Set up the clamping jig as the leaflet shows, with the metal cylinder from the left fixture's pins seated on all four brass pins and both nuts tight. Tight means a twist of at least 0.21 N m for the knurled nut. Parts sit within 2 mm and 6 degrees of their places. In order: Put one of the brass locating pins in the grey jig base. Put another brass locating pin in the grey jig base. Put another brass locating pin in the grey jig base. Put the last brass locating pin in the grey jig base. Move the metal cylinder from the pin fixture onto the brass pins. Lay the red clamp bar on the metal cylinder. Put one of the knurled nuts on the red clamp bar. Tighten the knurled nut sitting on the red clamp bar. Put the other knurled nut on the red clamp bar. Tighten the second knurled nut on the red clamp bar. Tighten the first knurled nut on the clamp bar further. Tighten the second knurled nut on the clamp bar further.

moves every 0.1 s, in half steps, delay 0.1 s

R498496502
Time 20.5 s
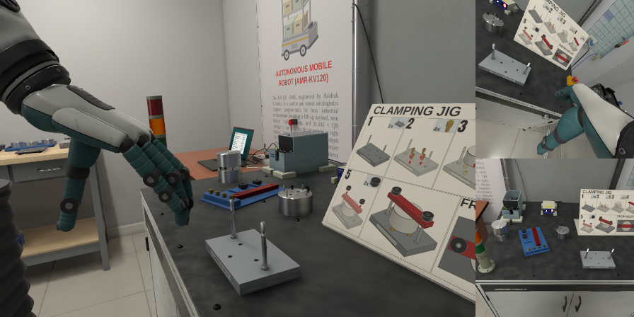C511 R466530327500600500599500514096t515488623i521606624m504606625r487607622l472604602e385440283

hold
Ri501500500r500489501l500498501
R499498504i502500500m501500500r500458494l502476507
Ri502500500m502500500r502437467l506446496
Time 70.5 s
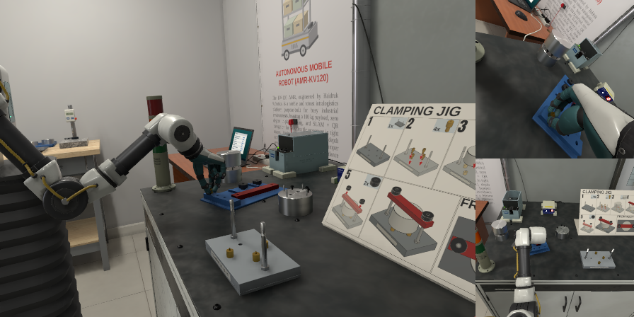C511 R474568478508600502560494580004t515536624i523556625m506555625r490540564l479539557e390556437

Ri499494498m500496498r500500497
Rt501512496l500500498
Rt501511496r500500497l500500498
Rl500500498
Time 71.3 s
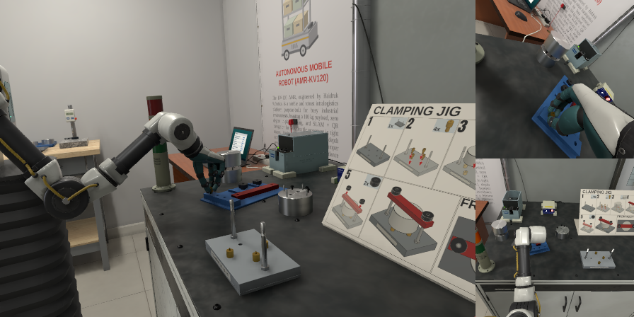C511 R474566479508600502560494580004t515537624i524557626m506555625r490541557l478540552e390555437

R508448459500502500500
R516448434500504500500
R521454410500506500500m500496498r500501499
R525458397500506500500
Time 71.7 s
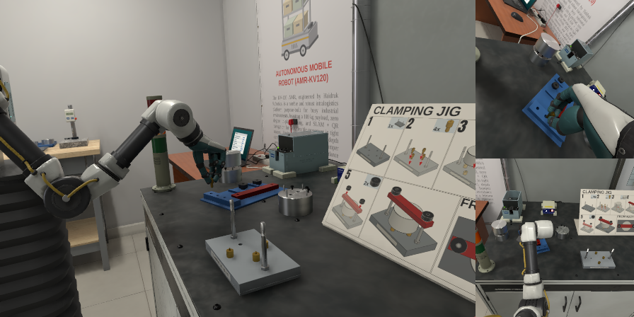C511 R476557469508600501562494578004t514537624i524556625m506556625r490542557l478541551e395553430

R524462393500506500500
R527464391500506500500
R527464389500506500500
R527464389500506500500
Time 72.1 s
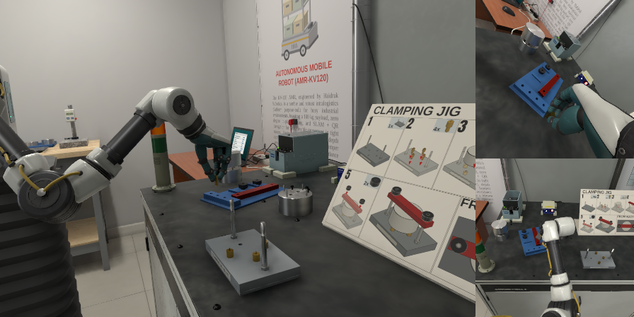C511 R481550447508600501565494576004t514537624i524556625m506556625r490542556l478541551e400546404

R527464389500506500500
R527462389500508500500
R527462389
R527464389500506498500t501511496i499494498m500495498r499501500
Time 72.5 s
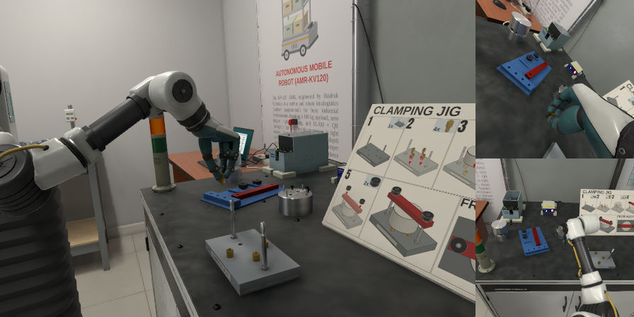C511 R487544425508600501568494573004t514537624i524556625m506556625r490542556l478541551e401530379

R527468391500506498500
R526472393500508500500t501512496i498493498
R522488402500506500500
R519516418500506500500i498493497m499494497
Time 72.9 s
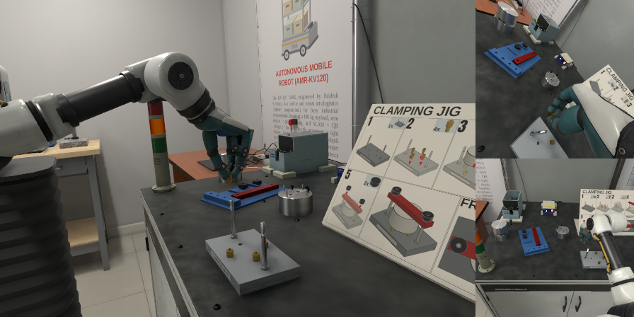C511 R492539403508600501571494570004t514537624i524556625m506556625r489543556l478541551e398511363

R513548439
R509570461
R504580478
R500580490t501510497i499494498m500496499
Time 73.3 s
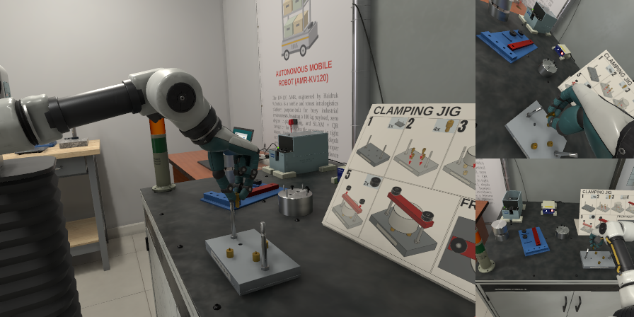C511 R495549392508600501573494568004t514537624i523556625m506555625r489543556l478541551e396508361

R499568496t501509497
R498550498
R498528500500502498500
R498510502
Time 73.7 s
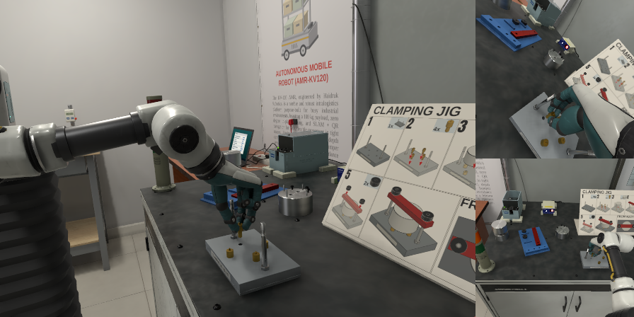C511 R495562391508600501573494568004t514537624i524556625m506555626r489543556l478541551e395516364

hold
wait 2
R496498501
R496500501
R496502501
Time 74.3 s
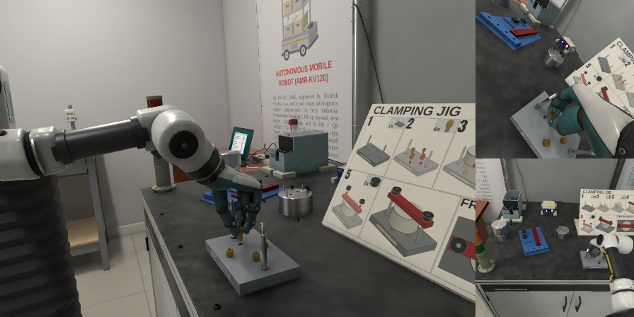C511 R495563391508600501573493568004t514537624i524556625m506555626r489543556l478541551e395517364

R498502502
R498504502
R498506502
R496506501
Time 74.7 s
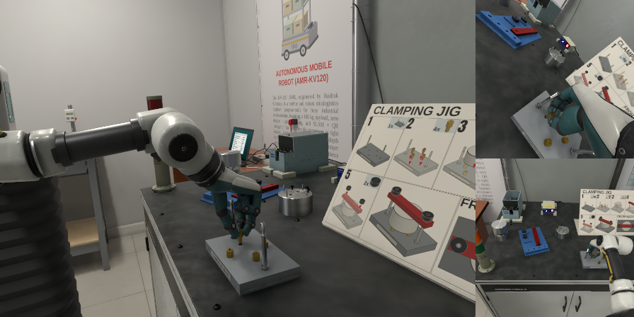C511 R495564391508600501573493568004t514537624i524556625m506555626r489543556l478541551e395517364

R496506501
R498506502
R498508502
R498506502
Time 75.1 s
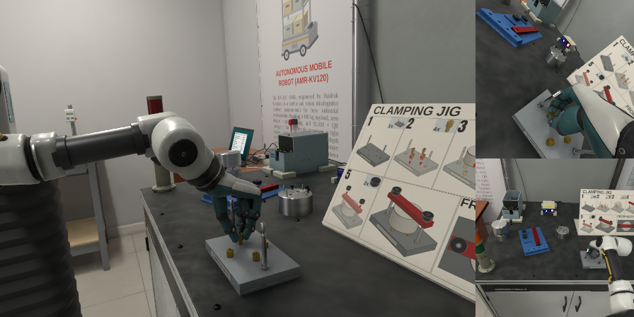C511 R495566391508600501573493568004t514537624i524556625m506555626r489543556l478541551e395519365

R496506501
R496504501
hold
R498498502
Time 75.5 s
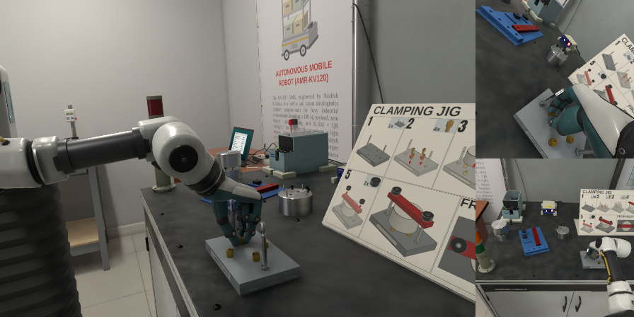C511 R495568391508600501573493568004t514537624i524556625m506555626r489543556l478541551e394520365

hold
hold
Rt501505499i499497499m500498499
Rt501500500i500499500m500499500
Rt500498500i500502500m500502500
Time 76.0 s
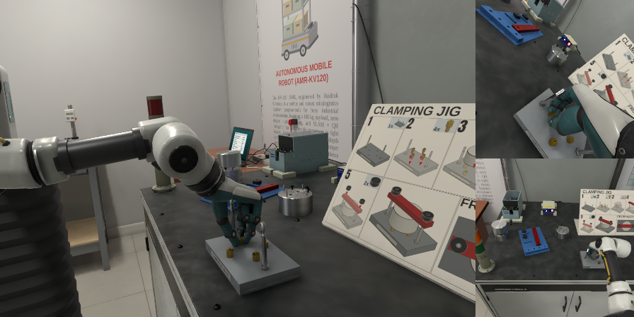C511 R495568391508600501573493568004t514537624i524556625m506555626r489543556l478541551e395520366

Rt500496500i500504500m500504500
hold
hold
Rt500497500
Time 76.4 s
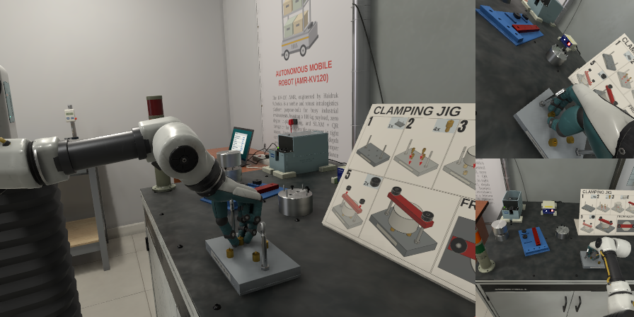C511 R495568391508600501573493568010t514535624i524560625m506559626r489543556l478541551e395520366

hold
Rt500497501i500499500
Rt500497501
hold
Rt500497501
Rt500497501
R498496502
R498486502t500496501
R498472502
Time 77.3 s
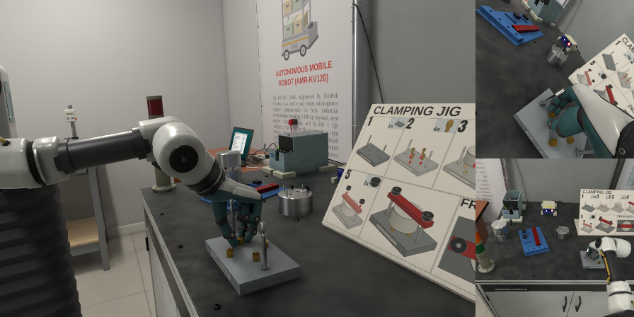C511 R495568391508600501573493568012t514533624i524560625m506560626r489543556l478541551e395520366

R497446504t501500500i500501500m500502500r500499502l500499501
R497424507498498500500t501502500r500500504l501497503
R497406518498496500500r500499504l501498505
R494398529498494498500t501500500i500502500m501501500r501497504l501499503
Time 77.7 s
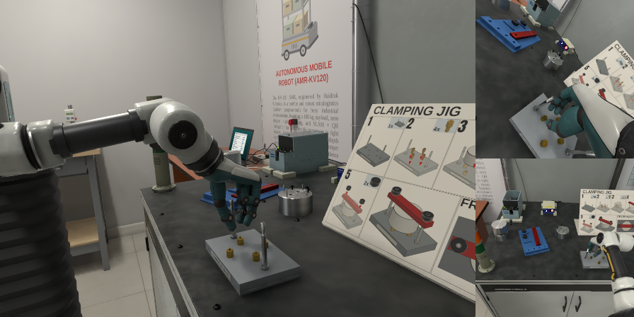C511 R495558391508600500573494568015t515532625i524561625m506561626r490542559l478539553e395515363

R492406551499490496500r501498504l500500502
R491428571499486496500t500496500i500505500m500504500r500499505l500500502
R490454596497482493500i500504500
R490474610497480493500t500495500i500504500m500505500l501500502
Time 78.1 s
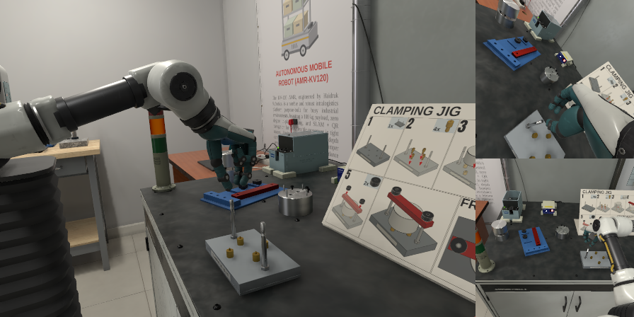C511 R494541402511599500567493574020t515530625i524564625m506564626r490540565l478539557e397511363

R488488618495478493500t500494500i500505500m500505500l501500502
R488492620496476491500
R488494618496476491500t500493500i500507500m500507500
R487496614496478491500t500496500i500504500m500504500
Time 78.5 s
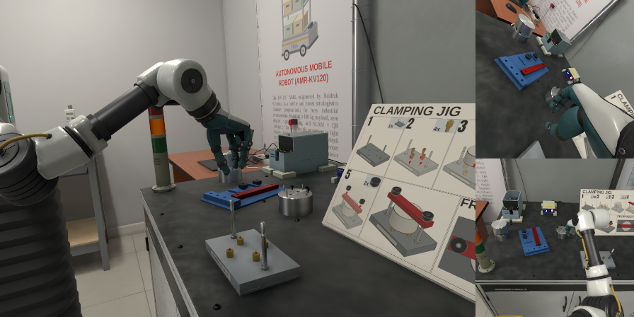C511 R493539425517599499555492583031t515523625i524570625m506570626r490540566l479539559e404525379

R486496615496478491500t500492500i500508500m500508500
R486496615496478491500t500496500i500504500m500504500
R486494615496478491500t500491500i500509500m500509499
R486494615495478493500t500496500i500504500m500504499l500500501
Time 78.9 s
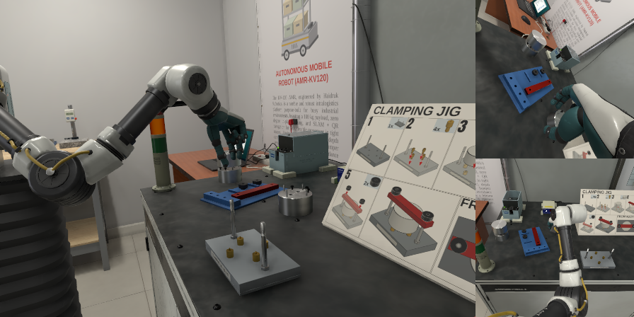C511 R491539448522597499541492591046t515516625i524578625m506577626r490540566l479539559e410536402

R486494615495478493500t500490500i500509500m500509500
R487496614496476491500t500496500i500504500m500504500
R485496613496476491500t500490500i500509500m500510500
R485496613496478491500t500494500i500505500m500506500
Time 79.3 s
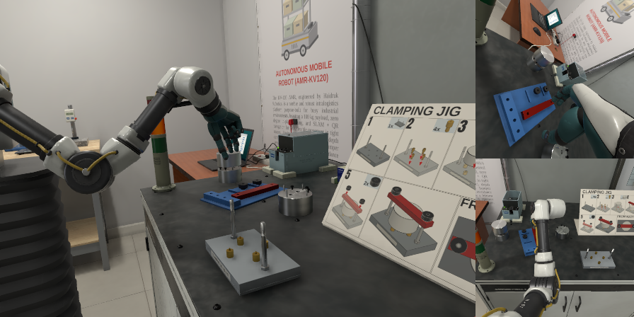C511 R490539470528596500526493596063t515508625i524586625m506586625r490540566l479539560e411539427

R486494617498478491500t500490500i500510500m500510500
R486494615496478491500i500506500m500506500
R487494614496478491500t501491500i500509500m500509500
R486494615496478491500i500506500m500507500
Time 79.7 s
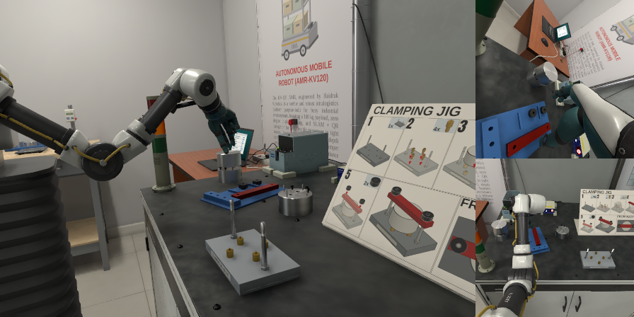C511 R489538493533595501511495599085t514497625i524596626m506597625r490540566l479539560e410536448

R486496615498478491500t500493499i500506499m500507500
R486496615498476491500t500495499i500504499m500505500
R488498610496478491500
R488500606496480491500
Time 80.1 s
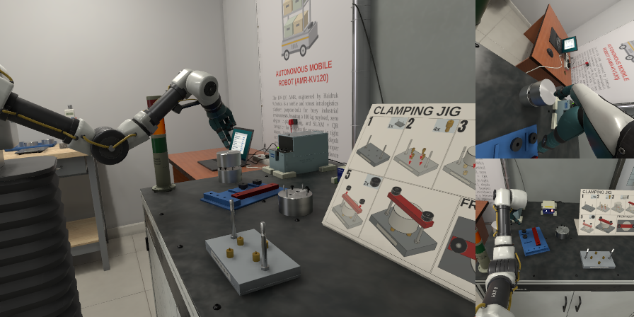C511 R487538516537593505494497600096t515489623i524605625m506605626r490540566l479539560e407528464

R487510591498482491500
R489518571499486494500
R492526545499490496500
R496524524
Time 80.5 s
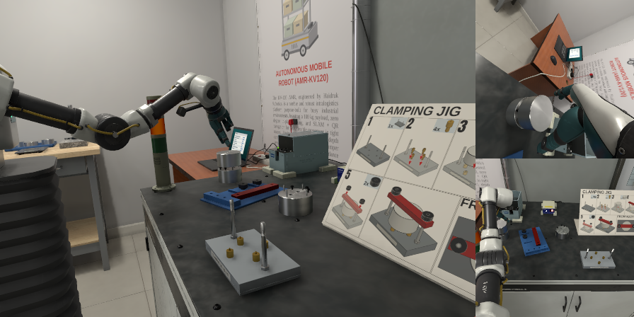C511 R486541533540591507483500599096t515488623i524605624m506606626r490540566l479539560e406520474

R496516509500498498500
hold
hold
hold
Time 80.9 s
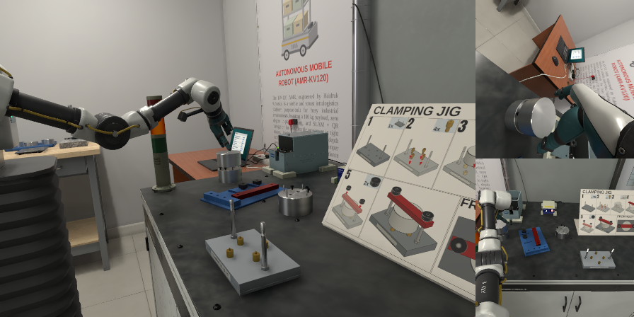C511 R486544535541591507482501598096t515488623i524605624m506606626r490540566l479539560e405520475

R500506500502500498500
R502516498
R502526498
R500528500
R498528500
